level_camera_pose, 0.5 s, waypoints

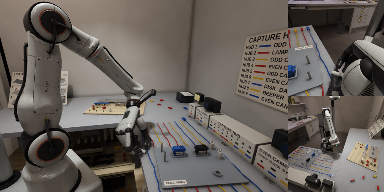R -4 374 487, 42 87 -28, -54 -1 -84, 12, tips 24 43 155, 25 91 156, 9 62 105, -14 57 94, -30 55 85. Base. Camera 380, 0 27 96, 100 0 0
R499594372542587472446499416012t500500500i500500500m500500500r500500500l500500500 B500500500

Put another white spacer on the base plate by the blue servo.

R499595372542587473446500416011t500502500i500499501r500501500
